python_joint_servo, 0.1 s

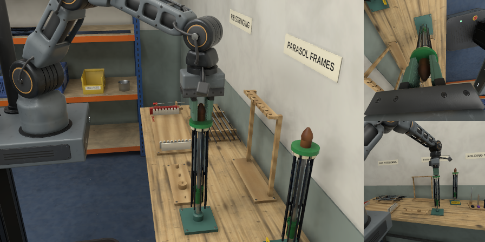R joints 36 32 79 0 70 -124, 482 -308 325, 0 0 -100, -100 3 0, 22. Torso joints 523. Camera 296 -1070 654, 17 90 -41, 98 -18 0
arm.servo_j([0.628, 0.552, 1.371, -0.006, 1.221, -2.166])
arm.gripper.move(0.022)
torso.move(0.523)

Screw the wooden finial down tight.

arm.servo_j([0.628, 0.551, 1.373, -0.007, 1.218, -1.690])
arm.gripper.move(0.017)
